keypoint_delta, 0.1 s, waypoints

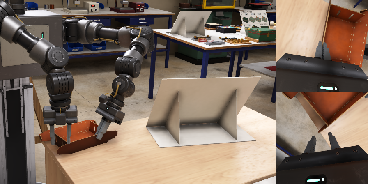R -233 591 1164, 0 100 1, 98 0 22, 42. L -113 623 1282, -41 85 -34, -65 -1 76, 2. Base. Camera 1514, 2 32 95, 100 -6 0

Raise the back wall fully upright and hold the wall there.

R500500501500501500500501499 L500503500504499497498499503 B500500500
